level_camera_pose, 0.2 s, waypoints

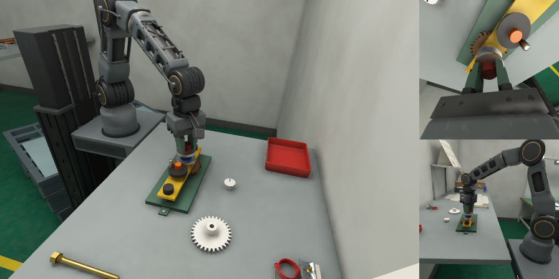R -50 376 569, 0 100 0, -84 0 -54, 27. Base. Camera 482, 3 53 85, 100 -5 0
R488594392500600500416500446027 B500500500

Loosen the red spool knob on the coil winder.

R488594392499600500416499446042
